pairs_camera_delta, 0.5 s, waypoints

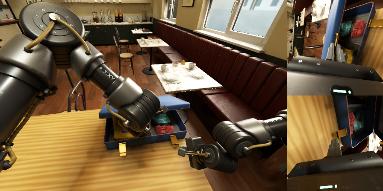R 185 250 578, -24 26 94, -13 -96 23, 0. L 21 78 566, 23 1 97, 11 99 -3, 8. Base. Head 4 36. Camera 638, 0 -81 -59

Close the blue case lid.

R: position x=+0 y=+0 z=+0 grip=+1 | L: position x=+4 y=+54 z=+10 rotation rx=-2.2 ry=-0.1 rz=+0.1 grip=-3 | base forward=+0 left=+0 turn_left=+0.0 | head pan=+0.0 tilt=+0.1
